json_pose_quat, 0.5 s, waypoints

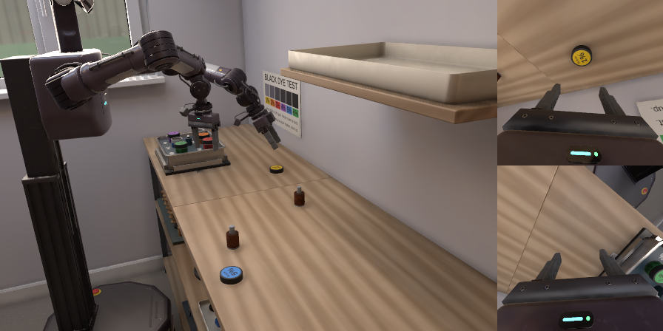R 467 -57 146, 0 0 -100, -73 69 0, 75. L 736 -8 116, 46 -18 -87, 35 94 0, 75. Base. Camera 385 -1538 587, 15 93 -33, 98 -17 -6
{"right": {"position": [0.467, -0.057, 0.146], "rotation": [0.002, -0.397, 0.918, 0.000], "gripper": 0.075}, "left": {"position": [0.736, -0.008, 0.116], "rotation": [0.251, 0.173, 0.951, -0.047], "gripper": 0.075}, "base": [0.000, 0.000, 0.000]}

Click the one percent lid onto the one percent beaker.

{"left": {"position": [0.736, -0.008, 0.019], "rotation": [0.256, 0.178, 0.949, -0.046]}, "base": [0.000, 0.000, -0.001]}
